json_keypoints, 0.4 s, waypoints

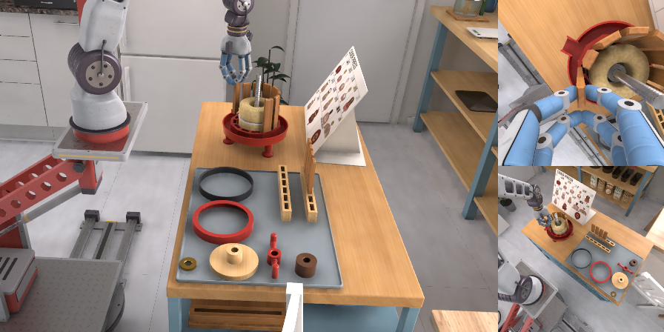R 619 210 224, 0 0 -100, 87 -49 0, 3, tips 18 -9 146, 18 10 147, -18 5 145, -18 -4 145. Base. Camera 646 -1349 859, 2 85 -53, 100 1 5
{"arm": {"points": [619.0, 209.9, 343.9, 608.9, 215.5, 223.9, 628.8, 204.2, 223.9], "thumb": [18.1, -8.9, 146.2], "index": [18.4, 9.9, 146.9], "middle": [-18.4, 5.1, 145.2], "ring": [-18.4, -3.9, 145.1]}, "base": [0.0, 0.0, 0.000]}

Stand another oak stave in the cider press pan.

{"arm": {"points": [620.5, 210.4, 343.2, 611.9, 215.9, 223.2, 629.3, 206.1, 223.2], "thumb": [19.2, 23.1, 125.2], "index": [17.4, -36.1, 110.9], "middle": [-18.4, -34.7, 112.3], "ring": [-18.4, 36.3, 112.0]}, "base": [0.1, -0.1, 0.000]}
